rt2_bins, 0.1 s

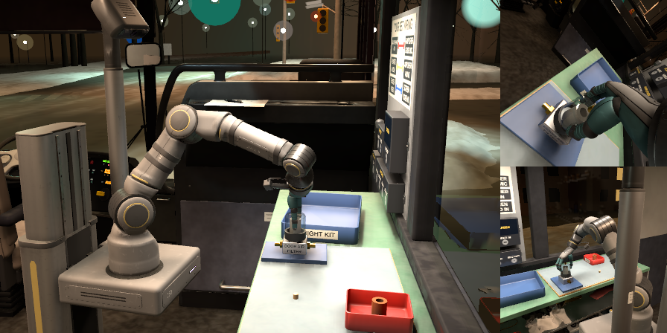R 461 142 967, 0 0 -100, -15 99 0, 49, tips 12 9 105, 18 70 106, 4 70 105. Base. Camera 714 -1182 1424, -27 94 -22, 96 27 0

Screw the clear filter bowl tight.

0 129 128 128 128 127 86 151 128 128 128 128 128 128 128 128 128 128 128 128
